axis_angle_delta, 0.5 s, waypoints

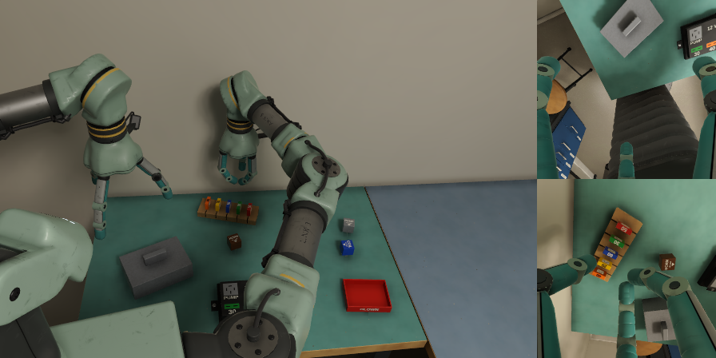R 614 -353 151, 0 0 -100, -90 44 0, 27, tips 0 -44 146, 9 5 146, -9 5 146. L 444 -86 293, 0 0 -100, 0 -100 0, 142, tips 0 82 147, 71 -41 147, -71 -41 147. Camera -220 -122 903, 71 -26 -66, -30 -95 6

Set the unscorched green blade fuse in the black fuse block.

right position: 0.1 0.1 -11.5; gripper: 2.7; thumb: 0.0 -0.1 0.0; index: 0.0 0.0 0.0; middle: 0.0 0.0 0.0
left position: 0.0 0.0 0.0; rotation: -0.73 -0.66 -0.17 0.1
